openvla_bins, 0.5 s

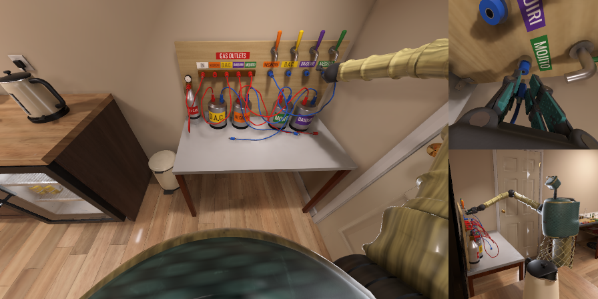R 624 -447 893, 44 -37 81, 58 -57 -58, 19. Base. Camera 687, 0 -69 -72

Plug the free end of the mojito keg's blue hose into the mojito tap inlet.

126 123 135 130 129 129 0 128 128 128
